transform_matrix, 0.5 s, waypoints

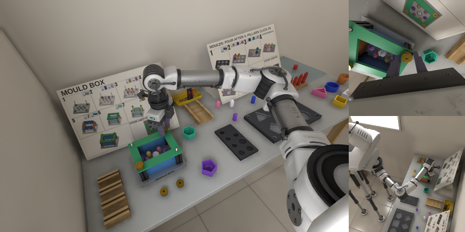R 701 137 105, 0 0 -100, 65 -76 0, 35. Base. Camera 237 259 597, 70 -25 -67, -43 -90 -11
matrix: 0.760 0.650 0.004 0.701 0.650 -0.760 -0.001 0.137 0.002 0.003 -1.000 0.105; gripper: 0.035
base: 0.000 0.000 0.000

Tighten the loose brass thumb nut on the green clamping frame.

matrix: 0.738 0.675 0.004 0.701 0.675 -0.738 -0.001 0.137 0.002 0.003 -1.000 0.105; gripper: 0.000
